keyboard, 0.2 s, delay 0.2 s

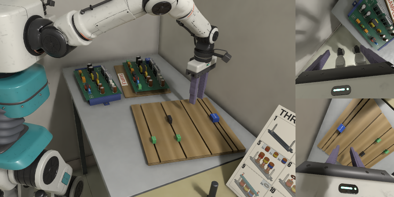R 208 547 868, 0 100 0, -68 0 -73, 44. L -434 466 1077, 0 100 0, 97 0 -23, 128. Base. Camera 643, 2 54 84, 100 -3 0

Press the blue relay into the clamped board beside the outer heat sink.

R> d24 f10 s11 e11
